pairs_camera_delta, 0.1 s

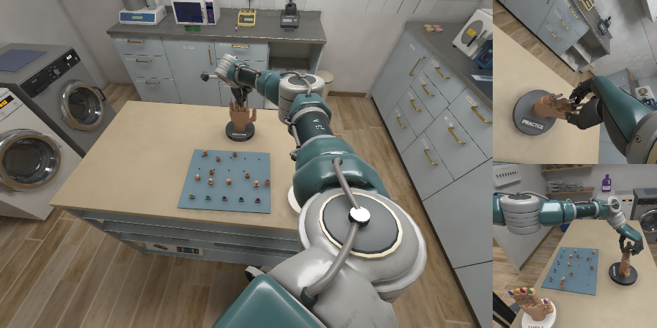R -21 -279 870, 18 61 77, 18 -79 58, 26, tips 15 26 125, 24 67 125, 6 67 125, -10 40 66, -22 39 58. Base. Camera 716, 0 -60 -80

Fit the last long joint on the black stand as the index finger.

position x=+0 y=-6 z=-7 thumb thumb_x=+0 thumb_y=+0 thumb_z=+0 index index_x=+0 index_y=+0 index_z=+0 middle middle_x=+0 middle_y=+0 middle_z=+0 ring ring_x=+0 ring_y=+0 ring_z=+0 little little_x=+1 little_y=+0 little_z=+1
